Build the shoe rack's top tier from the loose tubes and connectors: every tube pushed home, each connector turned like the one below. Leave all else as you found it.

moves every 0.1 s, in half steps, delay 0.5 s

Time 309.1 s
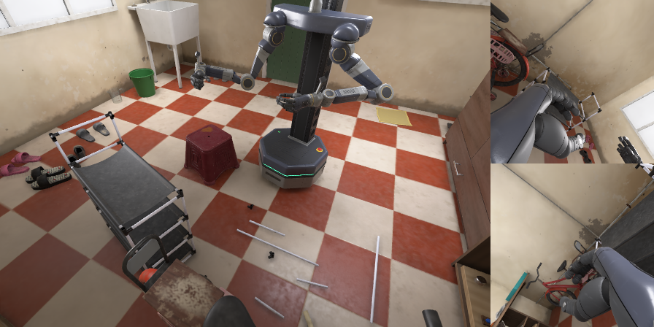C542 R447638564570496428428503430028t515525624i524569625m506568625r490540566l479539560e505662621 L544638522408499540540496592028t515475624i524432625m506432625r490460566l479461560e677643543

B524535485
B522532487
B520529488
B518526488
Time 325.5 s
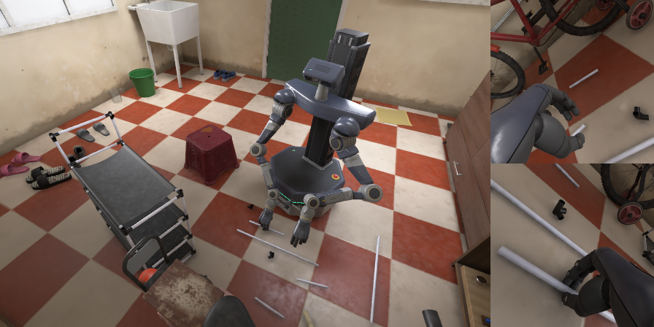C542 R540845476499600498458497409008t515533624i523555625m507556625r490540561l479540555e523749560 L572792423499600497543503590028t515475624i524432625m506432625r490460566l479461560e662733457

R500494500r500501499l500501498 L491510510
R498484501 L484524520
R500470500e482492508 L482530523
R501458502r499501499e474488511 L481528521
R495448504e470486517 L481528521
R486446508e466486523 L481528521
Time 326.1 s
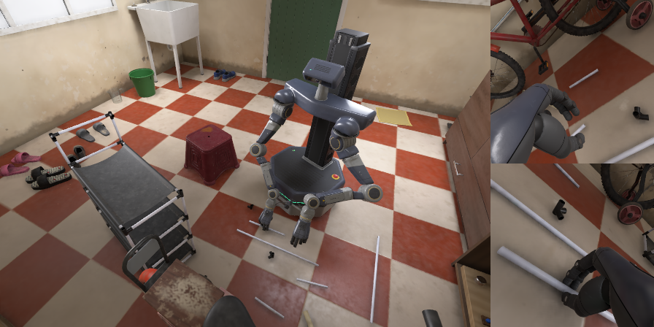C542 R540845476499600498458498409007t515533624i523555625m507556625r490541557l479540552e523749560 L571793423499600497543503590028t515475624i524432625m506432625r490460566l479461560e662733457

R468450518500502500500e464484533 L481530521
R453460529500504500500e462482543 L479530522
R436470538500506500500e460480550 L481528521
R424480546500506500500e461478556 L481528521
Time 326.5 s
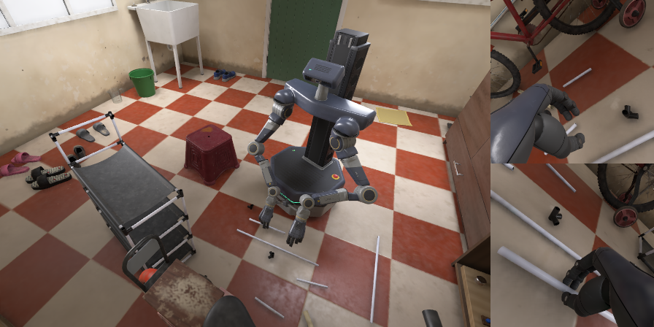C542 R540838476499600497458497409007t515533624i523556625m507556625r490542556l478541551e520748561 L567799428499600497543503590028t515475624i524432625m506432625r490460566l479461560e658737459

R414486552500506500500e462476560 L481528521
R411488556500508500500e467472560 L481528521
R408490555500508500500e469468555 L481528521
R408490555500508500500e469466550 L481528521
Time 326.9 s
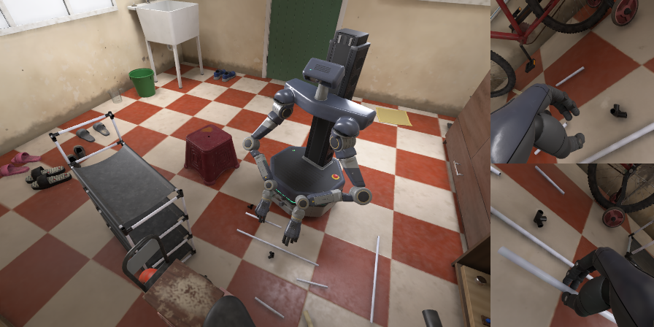C542 R532828481499600497456497410007t515533624i523556625m507556625r490542556l478541551e512744569 L563806432499600497543503590028t515475624i524432625m506432625r490460566l479461560e654742461

R407490557500508500500e472464547 L482530523
R408490555500508500500 L481530521
R408490555502508499500 L481528521
R414490552502506499500 L483526520
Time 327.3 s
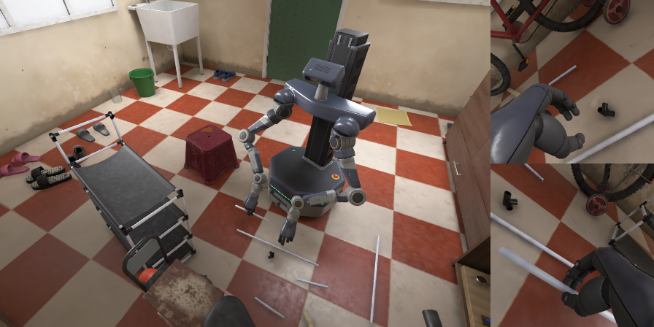C542 R515825491498600497451497413007t515533624i523556625m507556625r490542556l478541551e504739582 L559812436499600498543503590028t515475624i524432625m506432625r490460566l479461560e649745463

R446492532501504502500 L489516511
hold
R500498500500500500500 L500500500
hold
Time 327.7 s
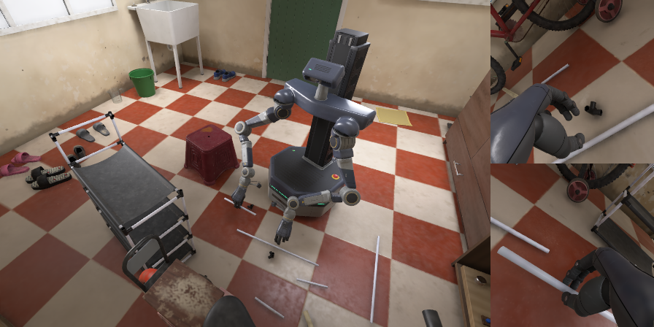C542 R492823504498600497446497416007t515533624i523556625m507556625r490542556l478541551e498731593 L554819442499600497543503590028t515475624i524432625m506432625r490460566l479461560e644749466

hold
hold
hold
R502500499 L502498499
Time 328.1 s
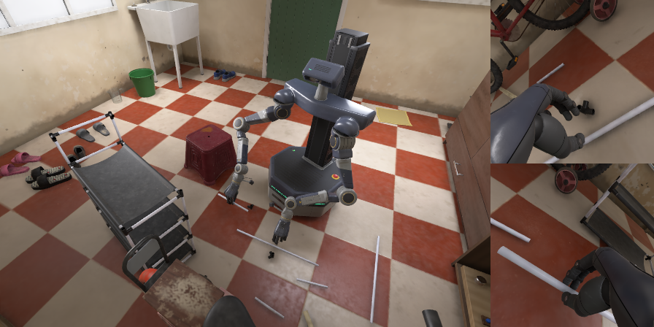C542 R483822510498600498444497418007t515533624i523556625m507556625r490542556l478541551e495726597 L552822444499600497543503590028t515475624i524432625m506432625r490460566l479461560e641751468

hold
R501500497
hold
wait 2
L499540498e486504502
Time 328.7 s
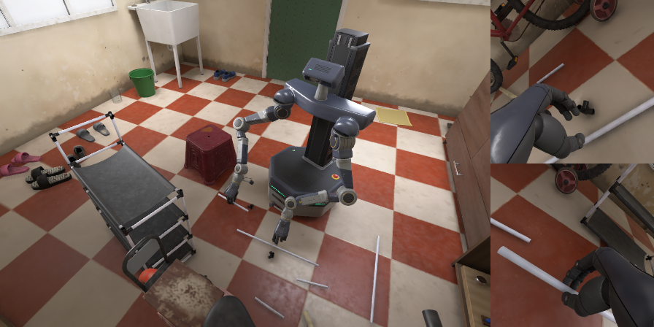C542 R483822510498600498444497417007t515533624i523556625m507556625r490542556l478541551e495726597 L552822444499600497543503590028t515475624i524432625m506432625r490460566l479461560e641751468

L498580496e472512510
L497582499e470514515
L498564501e471512514
L500548500e476508510
L500538500e480506509
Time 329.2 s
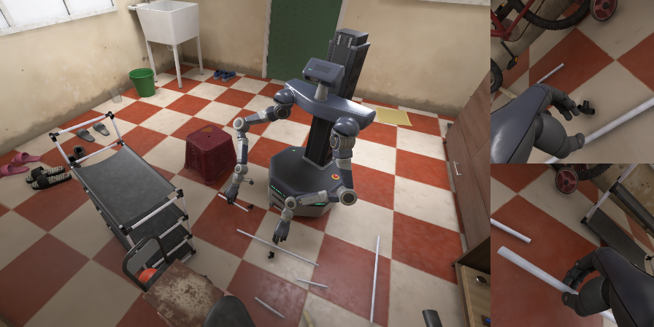C542 R483822509498600498444497417007t515533624i523556625m507556625r490542556l478541551e495726597 L552822444499600497543503590028t515475624i524432625m506432625r490460566l479461560e641751468

L499526498e483504505
L500516500e488502503
L500506500
hold
